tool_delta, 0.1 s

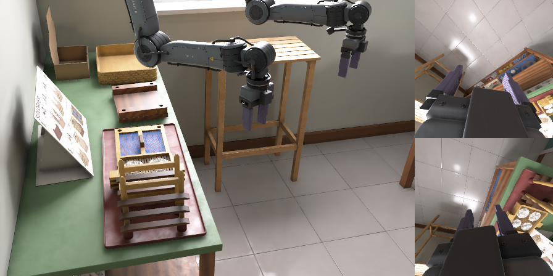R 153 658 1134, 0 100 0, -76 0 -65, 51. L 530 638 1502, 0 100 0, -61 0 -79, 94. Base. Camera 947, 1 53 85, 100 -2 0

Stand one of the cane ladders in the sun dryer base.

R496526503500500519499 L500500500 B500500500
